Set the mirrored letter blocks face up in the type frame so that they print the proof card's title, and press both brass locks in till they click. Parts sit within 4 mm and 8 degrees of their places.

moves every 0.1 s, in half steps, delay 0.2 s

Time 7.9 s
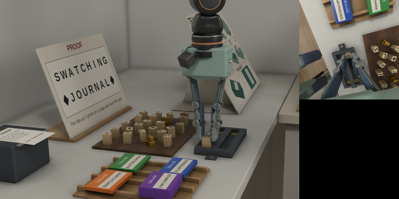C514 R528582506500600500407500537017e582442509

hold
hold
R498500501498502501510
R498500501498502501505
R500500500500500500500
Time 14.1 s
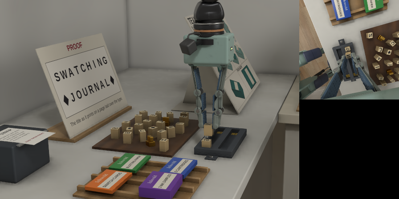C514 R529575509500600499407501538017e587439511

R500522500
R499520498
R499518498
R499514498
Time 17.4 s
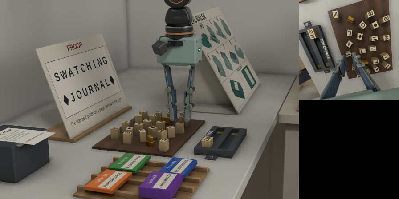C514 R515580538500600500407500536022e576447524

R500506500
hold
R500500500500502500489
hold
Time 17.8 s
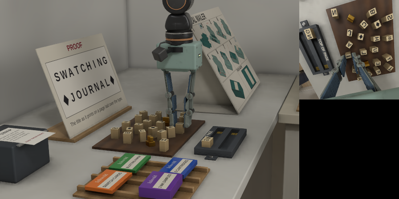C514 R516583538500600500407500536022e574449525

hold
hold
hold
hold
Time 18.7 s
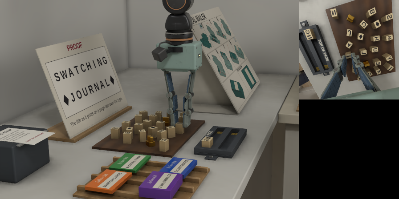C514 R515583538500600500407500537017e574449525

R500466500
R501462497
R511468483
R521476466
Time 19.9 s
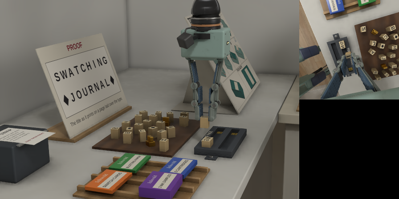C514 R529574516500600500407500538017e588439513

hold
hold
R500506500
R500512500
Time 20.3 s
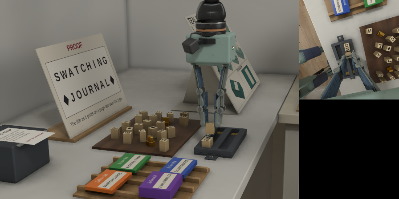C514 R531575513500600499407501538017e588439512

R500518500
R500522500
R500522500
R497518499
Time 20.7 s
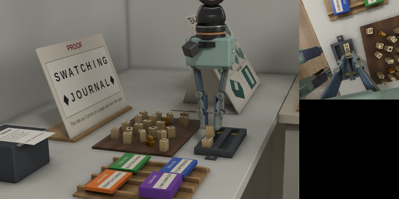C514 R531578513500600499407501538017e586440513

R499514496
R499512496
hold
R500502500
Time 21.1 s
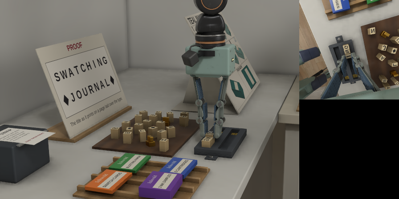C514 R530582513500600499407501538017e583441513

hold
hold
R500500500500500500510
R500500500500500500505
hold
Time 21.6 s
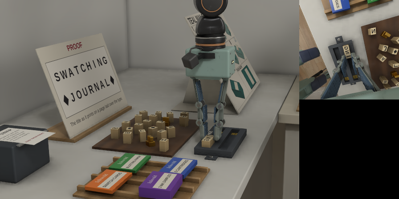C514 R530583512500600499407500538017e582442513

hold
hold
hold
R500490500
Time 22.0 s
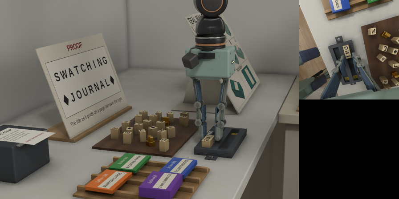C514 R530583512500600499407500538022e582442513

R500470500
R489460504500510500500
R468466512500526500500
R441480520502548499500
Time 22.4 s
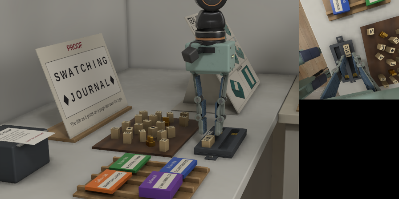C514 R530579512500600499408500539022e585440512

R417492530502568499500
R404498535500580500500e439538504
R401500538500582500500
R402500540500582500500
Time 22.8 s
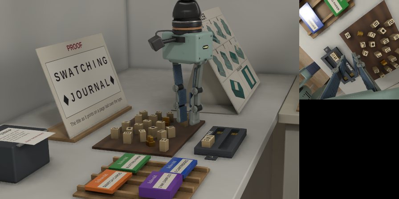C514 R516575518500600500431500573022e581443512

R400502536501584502500
R411508532503574501500
R431518526501558502500
R457518516501534502500e466534485
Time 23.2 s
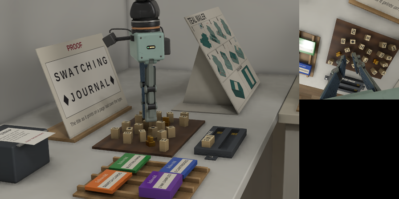C514 R494575526501600499488501599022e566453512

R481508507501514502500
hold
R503500501501500502500
hold
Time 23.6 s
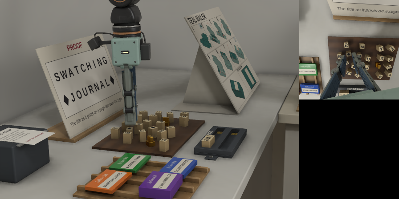C514 R486578529501600499509501600022e558461510

R500506500
R502512499501500502500
R503520501e496506489
R501524502e490512485
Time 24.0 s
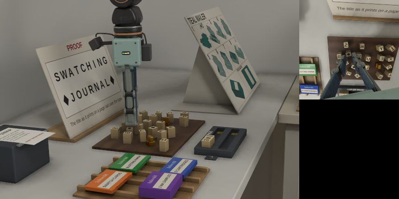C514 R487579529500600499509501600022e558461509

R500520500e491512486
R499510498e496506489
R500502500500500500489e499502492
hold
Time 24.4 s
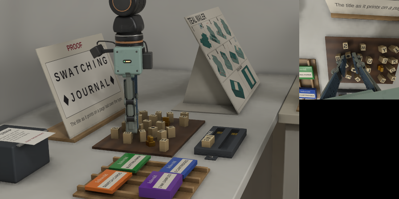C514 R487583530500600499510501600022e556463507

hold
hold
hold
hold
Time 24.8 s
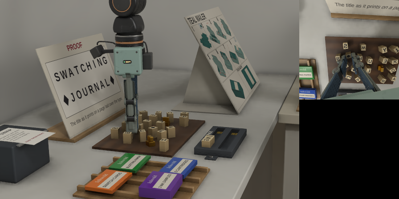C514 R487583529500600499509501600017e556463506

R500494500
R500482500
R500470500
R500462500
R512464493500490500500
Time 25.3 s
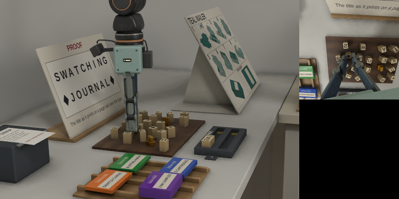C514 R487581529500600499510501600017e557463506

R536472482500474500500
R566482466500452500500
R593492452499432498500
R609498443499420498500
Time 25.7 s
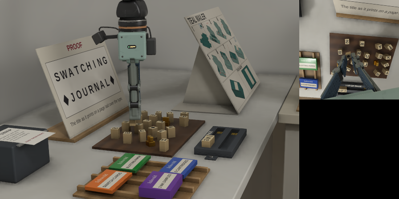C514 R490574528499600499500501600017e562457505

R615500441499416498500
R613500442499418498500
R613502442499416498500
R600506449499426498500
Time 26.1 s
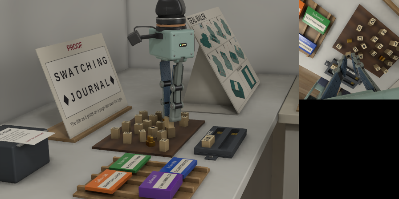C514 R512573516499600500446500584017e578444504

R575512461499446498500
R546514476499466496500
R518508491499484498500
R504502499499496498500
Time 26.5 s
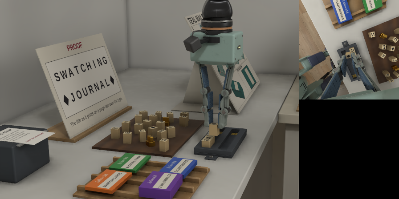C514 R534574505499600500410499544017e591437504

hold
hold
R498508501
R498514501
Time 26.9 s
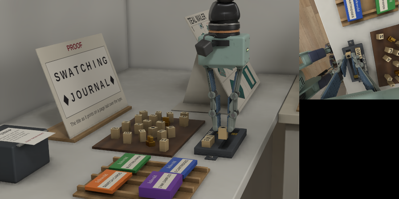C514 R536575503500600499407501537017e592437504

R500520500
R500522500
R499520498
R499518498
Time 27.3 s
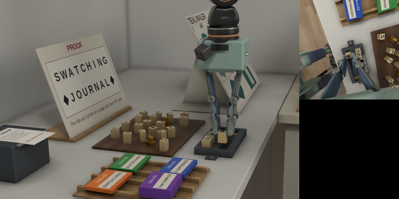C514 R536578503501600499407501538017e589438504

R499516498
R499514498
hold
R499502498
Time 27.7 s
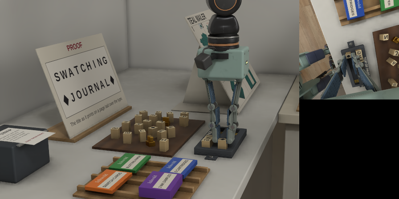C514 R536582503501600499407501538017e586440504

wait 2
R499502498500500500510
R500502500500500500505
hold
R500502500
hold
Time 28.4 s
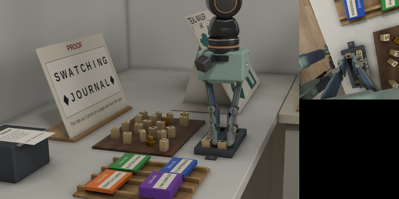C514 R536583503500600499407501538017e585440503

hold
R500488500
R500468500
R491460510
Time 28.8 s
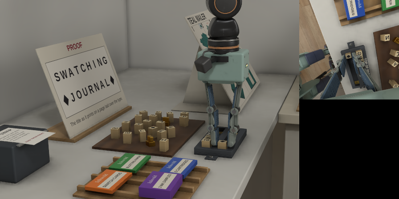C514 R536583503500600499407501538022e585440503

R477468528500502500500
R458480552500504500500
R442490573500506500500
R431498584500506500500
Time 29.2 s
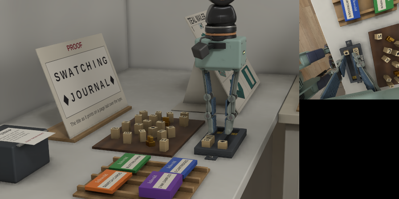C514 R533576506500600499408500538022e589438505

R427500588500506500500
R425502591502506499500
R426502592503506501500e450536543
R436508580501506502500e456536542
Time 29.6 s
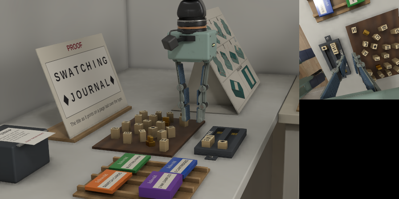C514 R520575523501600499409501542022e580443511

R453516561
R469518537501502502500
R487510516
hold
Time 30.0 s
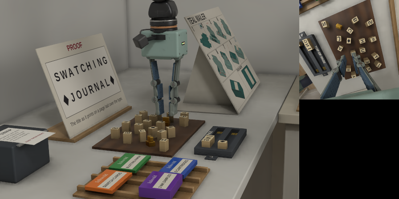C514 R506577541501600499411501546022e570451519

hold
hold
R499508498
R499516498
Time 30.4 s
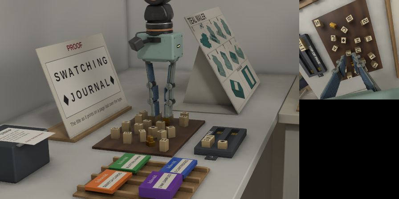C514 R505578543500600499411501546022e569452520

R499522498
R500522500
R500516500
hold
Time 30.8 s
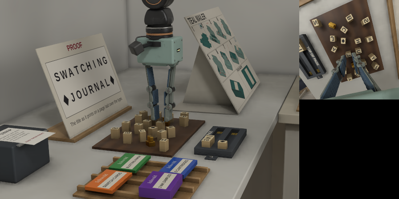C514 R504581543500600499411500546022e567453520

hold
R500500500500500500489
hold
hold
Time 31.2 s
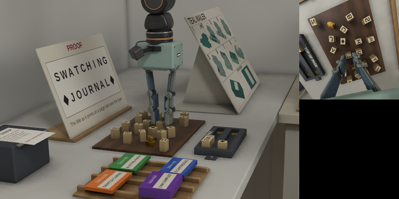C514 R504583542500600499411500546022e566454521

hold
hold
hold
R500498500
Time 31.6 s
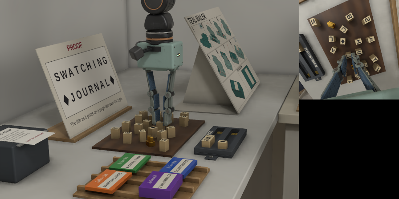C514 R504583543500600499411500546017e566454521

R500488500
R500474500
R500466500
R501464497
R515468484
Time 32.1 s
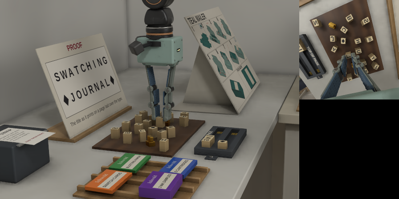C514 R504579543500600499411500546017e568453520

R534478466500498500500
R555488443500494500500
R568494427500494500500
R576498419499494498500
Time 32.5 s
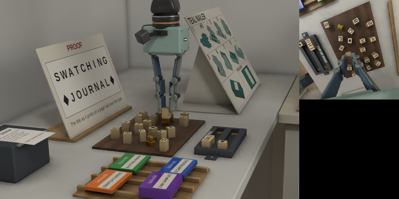C514 R509573537500600500411500545017e573448518

R576500419499494498500
R574502420499494498500
R575504422499494498500
R560510439499496498500
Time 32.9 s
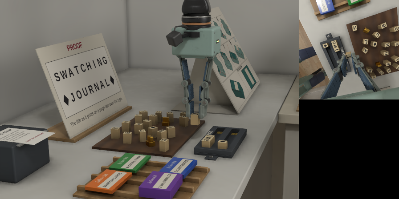C514 R526573519499600500409500541017e585440510

R542516454499496498500
R521512477
R506504493
R500500500
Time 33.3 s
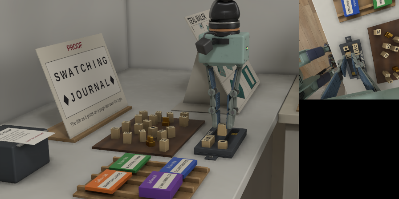C514 R537575507500600500407500538017e593437505

hold
hold
R500506500
R500514500
R500520500
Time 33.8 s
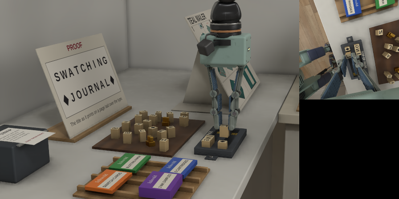C514 R537575507500600500407500538017e592437505

R500522500
R500520500
R499518498
R499516496
